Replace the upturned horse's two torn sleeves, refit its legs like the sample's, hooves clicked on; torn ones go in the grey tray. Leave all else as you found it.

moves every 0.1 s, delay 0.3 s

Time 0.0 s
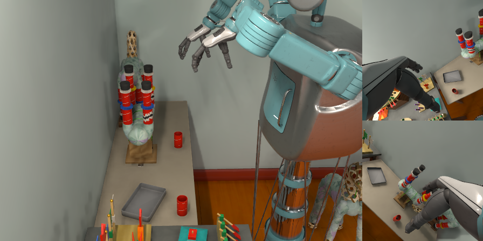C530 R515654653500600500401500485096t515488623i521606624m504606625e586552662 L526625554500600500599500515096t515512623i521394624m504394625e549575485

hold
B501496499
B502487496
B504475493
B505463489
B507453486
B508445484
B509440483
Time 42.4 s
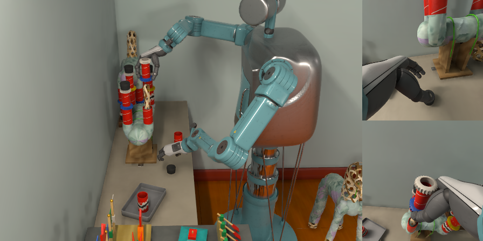C530 R462668628485589456405500533047t516514624i521576626m504576625e514638711 L487762614485582555596500527055t515488624i521418626m504418626e544697531

L500506500
hold
Rt499511499m500495499 L500500500
hold
hold
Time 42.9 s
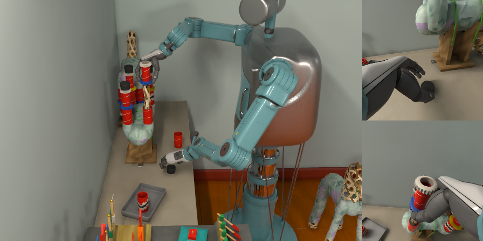C530 R462671628485588456405500533047t516514624i521576626m504576625e513639711 L488770614485582555596500527055t515488624i521418626m504418626e547701534

R500503500 L500505503501500500500
R500506500 L500510505
R500509500 L500513503
R500509500 L500513501t500497500i500502500m500503500
R500509500 L500510500t500495500i500504500m500505500
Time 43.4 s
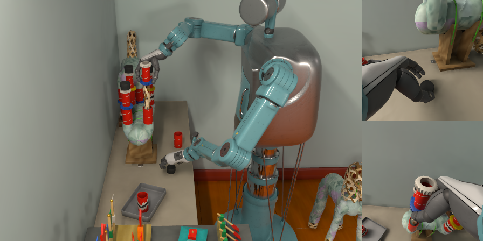C530 R462671628485588456405500533047t515513624i521576625m504576625e513640711 L489772615485582556596500527055t515488624i521418626m504418626e548702535

R500510500 L500505500i500505500m500505500
R501511500 L500502500t500496500i500506500m500505500
R501511500 Lt500496500i500506500m500505500
R500513500 Lt500496500i500506500m500505500
R500516499 Lt500496500i500507500m500505500
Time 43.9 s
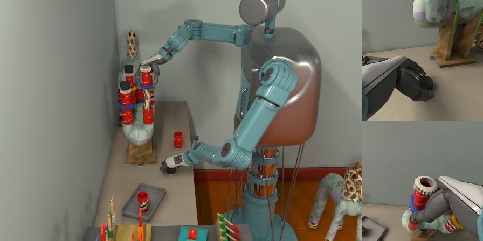C530 R462676628485588456405500533047t515514624i521576625m504576625e514642711 L489777616485582555596500527046t515484625i521422626m504424625e549704538

R500518500 Lt500501500i500507500m500506500
R500519500 L500499500t500499499i500503499m500501499
R501520500 L500493500t500493499i500503499m500500499
R501519500e501507501 L500483500t501487498i499504498m500500499e494494492
R500516500 L500468501t501487498i499506498m500502499e490489486
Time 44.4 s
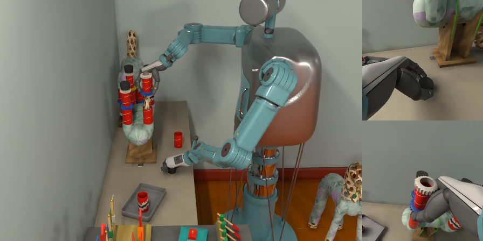C530 R462684628485588456405500533047t515514624i521576625m504576625e514647711 L489777616485582556596500527037t515483625i521431626m504431626e549704538

R500513499 L500456503i499507498m500503499e488486485
R501512499t501512499i500493499 L501448507500499500500i500508498m501504499e488485487
R501513500 L502445509i500508499e487486491
R500515500 L502447510e486487495
R500515500 L501451509e486488498
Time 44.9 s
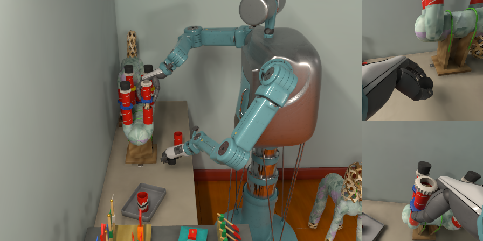C530 R462693628485588456405500533047t515514624i521576625m504576625e514651711 L489761617484582555596500527036t515480624i521430625m504429625e546700533

R500511500 L501462508e488490501
R500506500 L501475506
R500502500 L500486504
L500493502
L500497501
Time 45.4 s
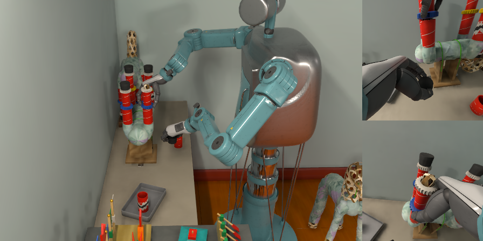C530 R462700628485588456405500533047t515514624i521576625m504577625e515655711 L489737621484582555596500528035t515480624i521430626m504430625e539693530

L500499500
R500500500
hold
Rt501509499i499495499m500496499 L500499500
R500501500t500503500i500498500m500499500 L502493500
Rt500499500i500501500m500501500 L503485500
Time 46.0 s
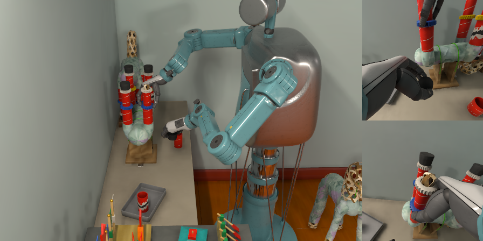C530 R462700628485588456405500533047t515514624i521576626m504577625e515655711 L489734622484582555596500528035t515480624i521430626m504430625e538693531

Rt500499500i500501500m500501500 L506471500
Rt500498500i500502500m500502500 L509458500e489487499
Rt500498500i500502500m500503500 L509451500e485484500
R501499500t500495500i500507500m500506500 L508448500e483483503
R502494504t500494500i500510500m500508500 L507447501e482482507
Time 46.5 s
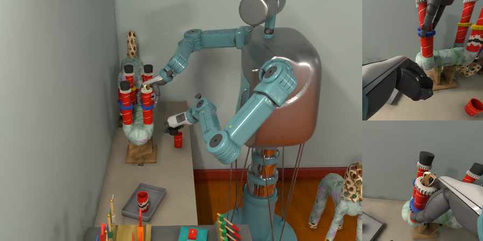C530 R462700628485588456405500533051t515512624i521577626m504578625e515655711 L491725622484582555596500528035t515480624i521430626m504430625e537691530

R503486510t500496500 L505446501e480479510
R505473519i500504500 L501446502e479477513
R506463527 L497446503e479475514
R505459534500501500500 L490447504e480472515
R505459538500502500500 L483450504e481471514
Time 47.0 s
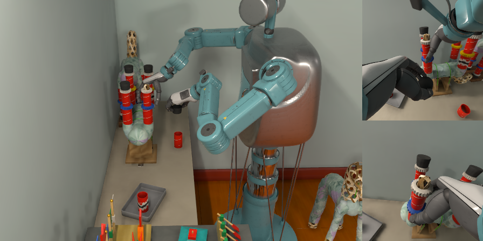C530 R463696630485588456405500533066t515506624i521588626m504587625e515654713 L495697622484582555596500528035t515480624i521430626m504430625e528682532

R503460540500503500500 L471459505e485474512
R502461541499504499500 L460468506e488477511
R501462543499505499500 L453476507e491480510
R501465545500505500500 L451483507
R500470548500506500500 L456491506
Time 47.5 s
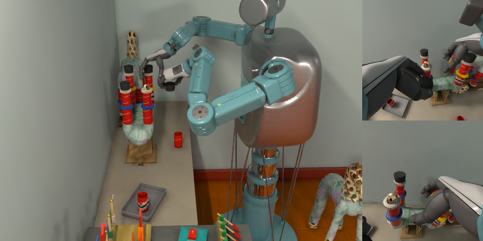C530 R465675649483588456407500536067t515506624i521588626m504587625e524643728 L485672624484582555596500528035t515480624i521430626m504430625e518668539

R500476551500506500500 L465499505
R500483554500506500500 L479507503500499501500
R500489556500505500500 L492513501
R501496557500505500500 L499516500
R501501557500505500500 L500514499
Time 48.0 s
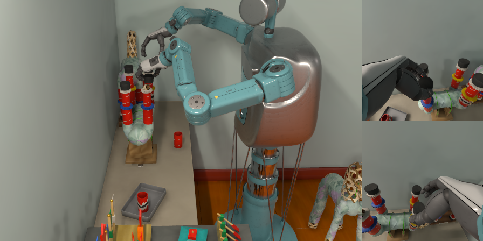C530 R465659675478588457411500545067t515506624i521588626m504587625e537637741 L464666627485582555596499528035t515480624i521430626m504430625e514661544

R501505555500505500500 L500510499
R500508551500504500500 L500507500
R500508539
R500507526500502500500
R500504515
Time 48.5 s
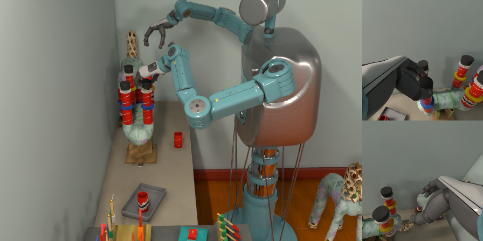C530 R465658705475588459415501553067t515506624i521588626m504587625e555639751 L463673627484582555596500528035t515480624i521430626m504430625e515664544

R500502507
R500501503
hold
Lt502489498m499503499
hold
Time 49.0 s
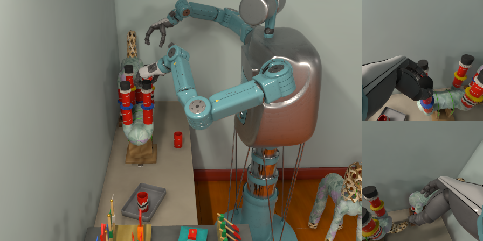C530 R465661715474587459416501555067t515506624i521588626m504587625e562640753 L463673627484582555596500528035t515480624i521430626m504430625e516665544

Lt502485497i499511497m500504499
L500501500t502473493i499519494m501508498
L500502500t504460485i499527490m501513496
L500504500i499527490
L501505500t504460485i498528490m500514496
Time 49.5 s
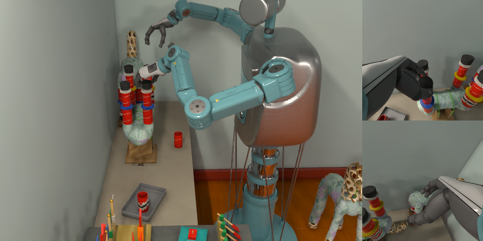C530 R465661715474588459416501555067t515506624i521588626m504587625e562640753 L463673627484582555596500528035t516480624i521430626m504430625e515665544

L501506500
L500509500
L501511500
R500500500 L501513500
L501514500t500461484i501530489e501503497
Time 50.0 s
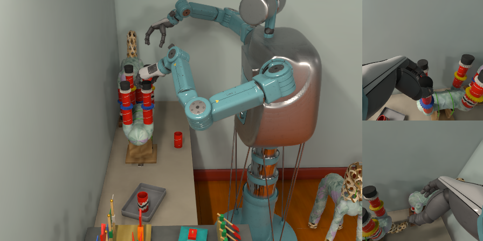C530 R465661715474588459416500555067t515506624i521588626m504587625e562640753 L462674627483581555596501528033t518478624i519430625m503431625e516666544

L501515500t501460484i501529489m502513495
hold
hold
hold
L501505500
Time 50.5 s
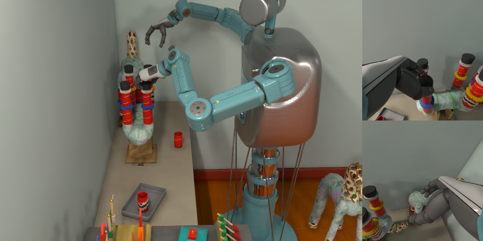C530 R466661715474588459416500555067t515506624i521588626m504587625e562640753 L462676627482581556596502528032t520478624i523430625m504431624e516666543

L501501500
L501498500
L501496500
hold
hold
L501498500t501469490i498521493m500510497
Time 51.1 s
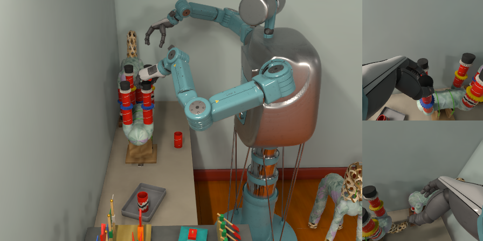C530 R465661715474588459416501555067t515506624i521588626m504587625e562640753 L462675627483582555596500528032t520478624i522430625m504431624e516666544

L501499500t500489498i499507498m500504499
Lt500501500i500499500m501500500
Lt500501500m501499500
Lt500501500i500499500m500499500
Lt500502500i500499500m500498500
Lt500505500i500495500m500495500
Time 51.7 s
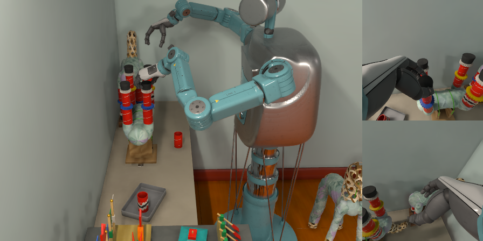C530 R465661715474588459416501555067t515506624i521588626m504587625e562640753 L462675627484582555596500528035t519479624i522429626m504430625e516665544

Lt498509500i500489500m500488500
Lt497507500i499491500m500491500
Li499496500m500496500
Lt498501500
L500495499
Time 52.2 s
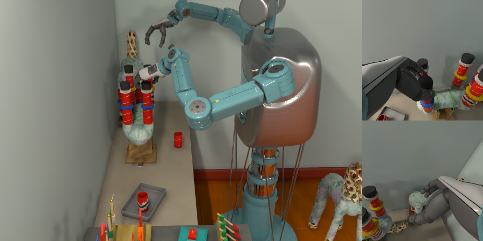C530 R465661715474588459416501555067t515506624i521588626m504587625e562640753 L463675627484582555596500528052t518487625i522420626m504420625e516665544

L500489500500501500500t499499500
L500483509500502500500
L499482519500502500500
L499484533500503500500
L498490545500505500500
L498495552500506500500e495487541
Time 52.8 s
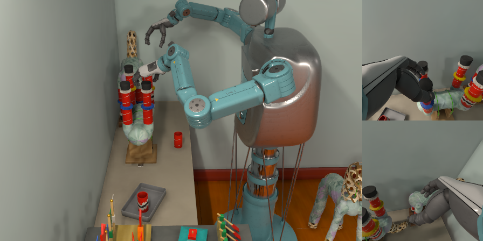C530 R465661715474588459416500555067t515506624i521588626m504587625e562640753 L463671628484582555596500527055t515488625i521418626m504418625e515663545

L498498553500506500500e498486541
L499501552500506500500e499481539
L499503552500505501500e500473536
L498508546501504501500e502475530
L498513537e504481525
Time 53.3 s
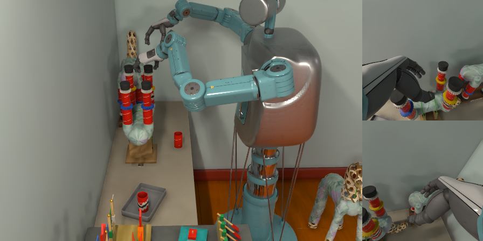C530 R465661715474588459416500555067t515506624i521588626m504587625e562640753 L462666651490582556598499518055t515488625i521418626m504418625e511656564

L499516522501501500500e503489515
L499516509t500498500i500501500m500502500e501493505
L499512501t500495500i500504500m500505500e499495499
L500508499m500505500e499496497
Lt500496500i500505500m500505500e499497499
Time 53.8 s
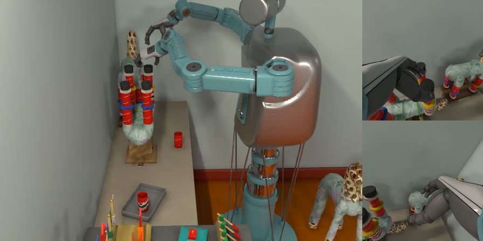C530 R465661715474588459416500555067t515506624i521588626m504587625e562640753 L461671673493582557599500512055t515488625i521418626m504418625e512646580

Lt500496500i500505500m500505500
Lt500496500i500506500m500505500
Lt500496500i500506500m500505500
Lt500496500i500504500m500505500
L500500500t500497499i500504499m500501499
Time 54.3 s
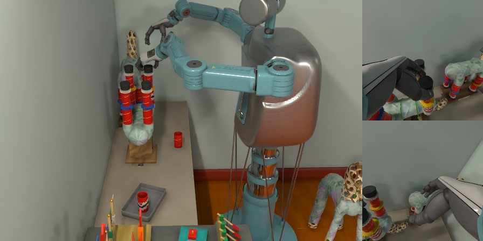C530 R465661715474588459416501555067t515506624i521588626m504587625e562640753 L461675673493582557599500512043t515483625i521424626m504425625e512644579

Lt501481496i499514497m500506498
Lt503467489i499523493m500511496
Lt504460484i499528490m500514495
L500497500
L500493500t504461484i499529490m501515495e500491500
L500492500e500487499
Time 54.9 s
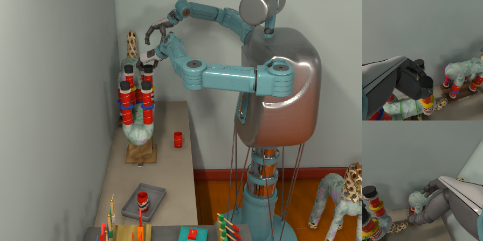C530 R465661715474588459416501555067t515506624i521588626m504587625e562640753 L461675673493582557599500512034t516478624i521429626m504430625e512644579

L500490500e500487500
L500488500e500489501
Re503497499 L500485500e500486502
L500487500e501486500
L500491501e501489502
